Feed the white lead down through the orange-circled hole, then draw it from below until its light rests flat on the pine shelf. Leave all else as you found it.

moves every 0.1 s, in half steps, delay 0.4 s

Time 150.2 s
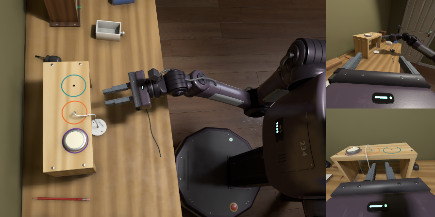C570 R488704322404514478478501597026e625728333 L532696224457507590590498544110e638699172

hold
hold
hold
hold
hold
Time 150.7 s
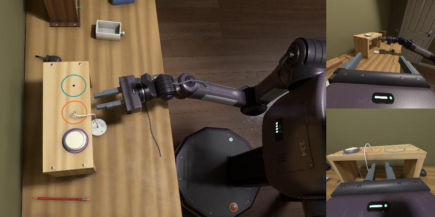C570 R482707320403504474474500597026e622728335 L532696224457507590590498544110e638699172

R496498501
R488498498
R475500490
R469502481
R470504473
R472502471500502502500
R470500471
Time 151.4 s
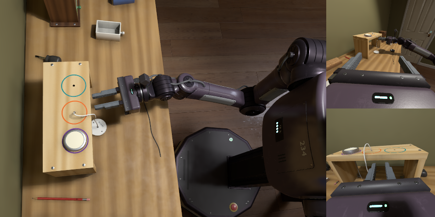C570 R479707319403504474474500597026e619728334 L532696224457507590590498544110e638699172

R467500477e464492496
R470500485e466492509
R477500492e472494514
R484498498
R492498499
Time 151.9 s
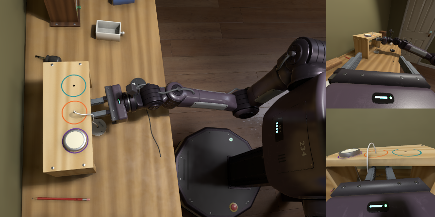C570 R470708311403503475475500597026e611726332 L532696224457507590590498544110e638699172

R498498502
hold
hold
R502498502500500500493
hold
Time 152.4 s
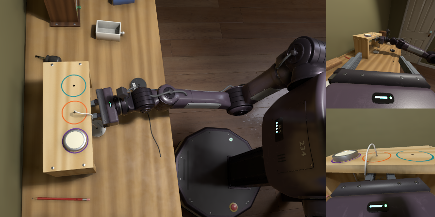C570 R465709309403503475475500597026e607725333 L532696224457507590590498544110e639699172

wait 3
R502500502500500500493
hold
R502498502500500500496
hold
R504498503500500500497
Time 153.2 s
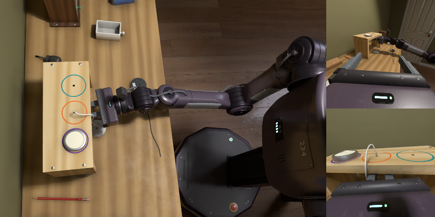C570 R465709309403503475475500597013e606725333 L532696224457507590590498544110e639699172

hold
R502498502
hold
R502498502500500502497
R502498502500500502504
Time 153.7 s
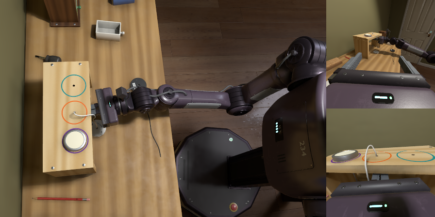C570 R465709309403504475475500597001e606725333 L532696224457507590590498544110e639699172

R502498502500500500490
hold
hold
hold
hold
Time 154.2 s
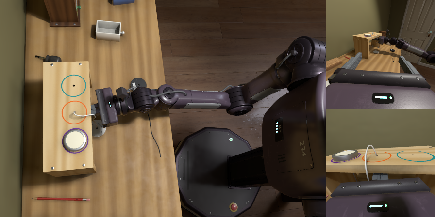C570 R465709309403503475475499597000e606725334 L532696224457507590590498544110e639699172

hold
R505504505
R509512509501500496500
R514516516504496488500
R519516521507494481500
R527518524510490473500
R536518528513488470500
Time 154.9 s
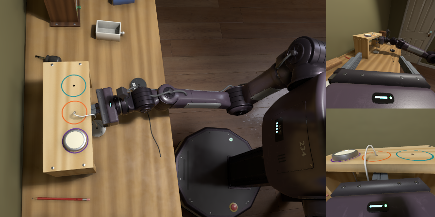C570 R466710310403505475475500597000e607725334 L532696224457507590590498544110e639699172

R545518535513490470500
R551520538513490470500
R560522544511488467500
R566520545511488467500
R571522548513490468500
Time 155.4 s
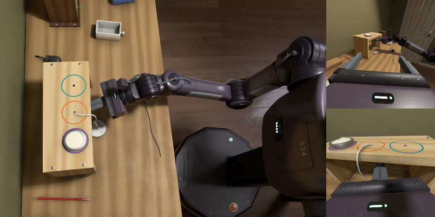C570 R472714316409527469467497594000e608726340 L532696224457507590590498544110e639699172

R572518546513490470500
R559518538510492475500
R544514529507494483500
R535508524504496486500e485490558
R535508524504496486500e499484625
